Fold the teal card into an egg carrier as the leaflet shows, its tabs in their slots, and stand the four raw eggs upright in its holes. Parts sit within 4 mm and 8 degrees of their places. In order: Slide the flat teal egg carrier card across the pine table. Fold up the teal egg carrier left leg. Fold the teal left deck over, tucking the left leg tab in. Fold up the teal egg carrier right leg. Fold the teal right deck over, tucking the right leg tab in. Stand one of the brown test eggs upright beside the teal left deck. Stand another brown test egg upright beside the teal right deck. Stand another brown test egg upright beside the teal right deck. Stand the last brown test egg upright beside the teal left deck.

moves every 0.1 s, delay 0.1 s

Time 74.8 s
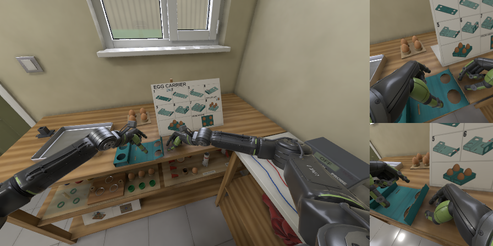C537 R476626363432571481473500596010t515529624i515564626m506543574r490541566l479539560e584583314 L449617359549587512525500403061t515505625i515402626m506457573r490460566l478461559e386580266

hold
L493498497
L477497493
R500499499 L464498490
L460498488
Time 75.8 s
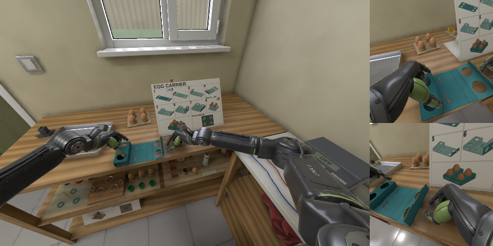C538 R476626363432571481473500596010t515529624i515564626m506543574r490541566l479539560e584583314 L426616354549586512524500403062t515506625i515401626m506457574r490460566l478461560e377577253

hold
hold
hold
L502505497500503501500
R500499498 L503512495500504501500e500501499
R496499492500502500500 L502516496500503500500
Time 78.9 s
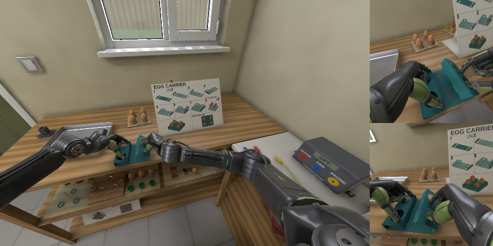C537 R448615353429569512498481598010t515529624i515564625m506543574r490541566l479539560e559598315 L426620353549586510520500402063t516506625i515400625m506457574r490460566l478461560e376578254

R491506498i499501501
R493507499 Lt489494500
R494506499 Lt489494500i500502501
R496504499
R497503500i500502500
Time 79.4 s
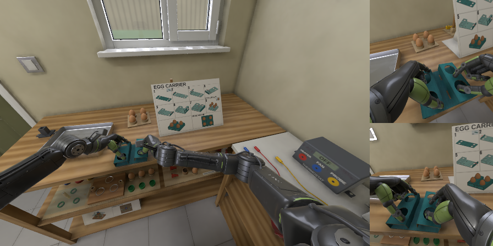C537 R444618352429569512498481598010t515529624i515564626m506543574r490541566l479539560e555600315 L426620353550586510521500402063t516506624i515400625m506457574r490460566l478461560e376578254

Lt489494500
hold
R500501500 Lt488493500
Li500502500
hold
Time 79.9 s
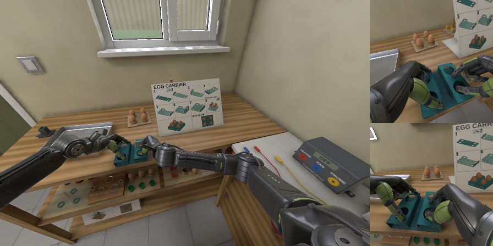C537 R443619352429569512498481598010t515529624i515565625m506543574r490541566l479539560e555600314 L426620353550586510521500402063t516506624i515400626m506457574r490460566l478461560e376578254

R499501500
R498501500
R497501500 Li500503501
R498502500i499501500
R499502500i499500500 Lt488492500
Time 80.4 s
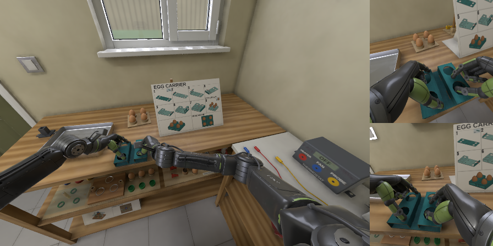C537 R442619352429569512498481598010t515529624i515565625m506543574r490541566l479539560e554601314 L426620353550586510521500402063t516506624i515400625m506457574r490460566l478461560e376577254

R499502500
R500503501 Lt487492500
Li500503501
R500503500i499499500
Li500504501
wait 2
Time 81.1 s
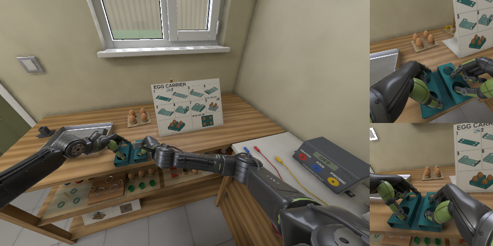C537 R442619352428569512498480598010t515529624i515565626m506543574r490541566l479539560e553601314 L426620353550586510521499402063t515506624i515400626m506457574r490460566l478461560e376577254

R500506500 L500508498i500504500
R500507500i499498500 L501502498t487491499
R500508500 L500495498
R500506500 L499489499i500501500
R500497500e500494504 L499483500t496498500i500497500
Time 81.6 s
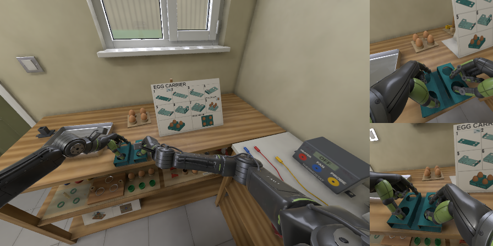C537 R442619352428568513498480598009t515529624i515564626m506543574r490541566l479539560e554602313 L426619352549587509521499402054t505499624i515404626m506457574r490460566l478461560e376577254

R501486499e499489507 L501480500t507505501
R501477499e499488507 L501486499t511507501
R501476499i500500499e499490506 Lt510506500i500499500
R501486499e499494504
R501494499i500501500
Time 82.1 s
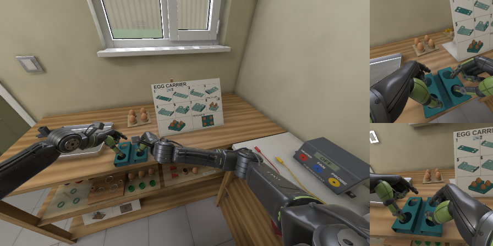C537 R442612351429569512498481598009t515529624i515563625m506543574r490541566l479539560e554597316 L426613352549587510520500402061t514505624i515401626m506457574r490460566l478461560e376574253

hold
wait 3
L502499499
R502500500 L503499499
hold
hold
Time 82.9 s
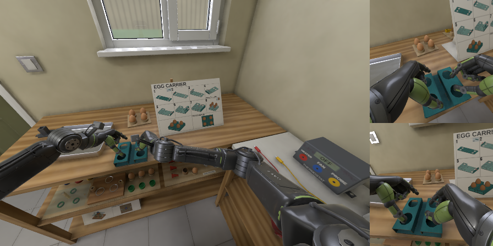C537 R443611351429569512498481598010t515529624i515564625m506543574r490541566l479539560e554596316 L427613352549587510520500402062t515506624i515400626m506457574r490460566l478461560e376574253

hold
R513495496 L501488500t500487500i500511500
R526490492 L501479503500501501500
R538486489 L503477515500504502500t500488500i500510499
R545485486e542491496 L504481527500506503500i500508500
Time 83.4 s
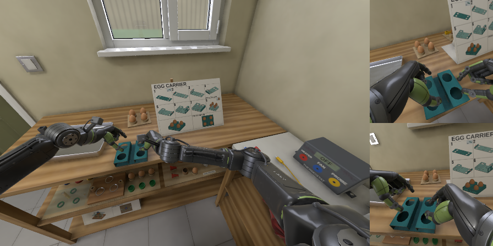C537 R450609349429569512498481598010t515529624i515564625m506543574r490541566l479539560e559596316 L427608354548587509519500402045t515494624i515411626m506457574r490460566l478461560e376573254

R548485486e546488494 L503484534500507504500t500495500i500504500
R549483486e548485491 L502487535500508505500t500498500
R549483484 L502490529500507504500t501491500i501508500m500500499r500500499l501500499
R550483484 L502491521500505503500t500497500i500504500m500499500r500501500l501500500
R549483484 L501495510t501488499i501512499m500500498r500500498l500500498
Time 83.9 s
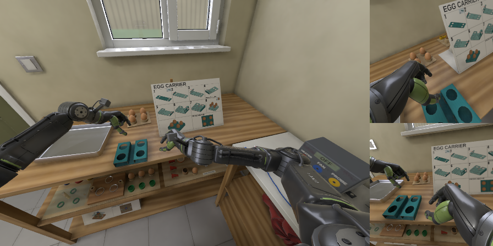C538 R476600341429569512498481598010t515529624i515564625m506543574r490541566l479539560e584590311 L427601370543590502505500400033t515486624i515420626m506457573r490460566l479461559e387568270

R546484485 Lt500503500i500497500m500500501r500500501l500500501
R537487488 L499499499l500500501
R525490492 L499499499500500500500i499493500r500500501
R513495496
hold
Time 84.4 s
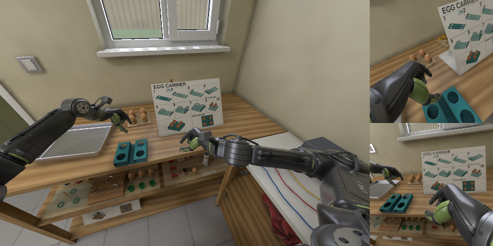C537 R496594336429569512498481598010t515529624i515564625m506543574r490541566l479539560e606579299 L427600373542591502504500400035t515487624i515419625m506456574r490460566l479461560e389567274

hold
hold
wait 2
L499499498
R499499499 L498499498
hold
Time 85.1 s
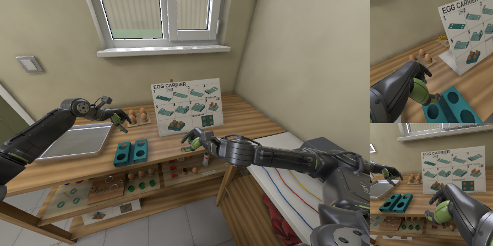C537 R497594336429569512498481598010t515529624i515564625m506543574r490541566l479539560e607578298 L427600372542591502504500400036t515488624i515418625m506456574r490460566l479461560e389567274

hold
hold
B503501500
B511502499
B523505497
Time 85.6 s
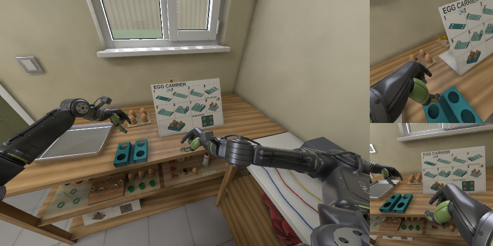C537 R496594336429569512498481598010t515529624i515564625m506543574r490541566l479539560e607579298 L427600373542591502504500400036t515488624i515418625m506456574r490460566l479461560e389568274

B534507496
B543509495
B549510495
B552511494
B551511494
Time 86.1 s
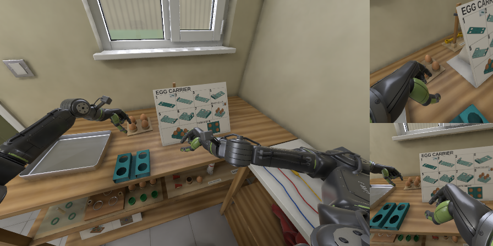C537 R496594336429569512498481598010t515529624i515564625m506543574r490541566l479539560e608579296 L427600373542591502504500400036t515488624i515418625m506456574r490460566l479461560e390568271

B547510494
B541509495
B533507496
B523505498
B511502499
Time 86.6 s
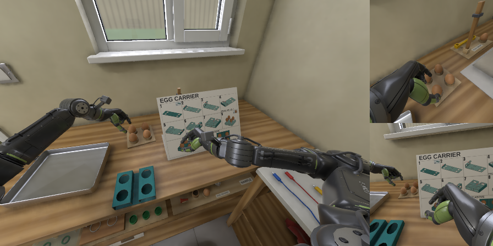C538 R497594335429569511498481598010t515529624i515564625m506543574r490541566l479539560e608578296 L427600372542591501504500400036t515488624i515418625m506456574r490460566l479461560e390567271

hold
hold
hold
hold
hold
